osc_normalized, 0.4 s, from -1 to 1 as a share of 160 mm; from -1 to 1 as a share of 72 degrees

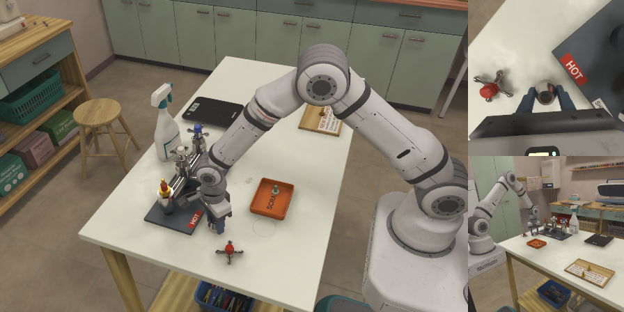R 594 101 20, 0 0 -100, 83 -56 0, 43. Base. Camera 279 728 900, 28 -70 -66, -93 -36 -1

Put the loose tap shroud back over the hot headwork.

[0.115, 0.001, 0.353, 0.000, -0.001, -0.007, 0.30, 0.000, 0.000, 0.000]
